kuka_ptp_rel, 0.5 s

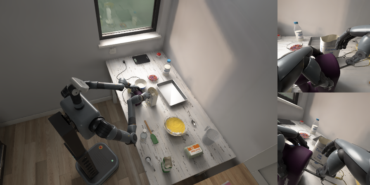R joints 28 29 -39 100 3 -63 66, 658 -88 179, 27 20 -94, 96 -16 24, 49, tips 16 13 124, 26 78 124, 6 79 124, -15 79 121. L joints 40 35 -49 89 50 -40 53, 653 -1 147, -8 -59 -80, -99 16 -1, 81, tips 17 0 123, 28 -98 125, 6 -98 124, -17 -92 121. Torso joints 828. Base. Camera -169 -716 1552, 47 40 -78, 70 -71 6

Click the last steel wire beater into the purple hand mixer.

R: PTP_REL {A1 1.09, A2 -0.14, A3 0.41, A4 -0.77, A5 0.91, A6 -0.17, A7 -0.57}
R: GRIP(48.2)
R: SET_thumb({thumb_x 0.4, thumb_y 2.1, thumb_z -0.9})
L: PTP_REL {A1 -0.03, A2 0.02, A3 0.01, A4 0.07, A5 -0.05, A6 -0.01, A7 0.04}
L: GRIP(66.6)
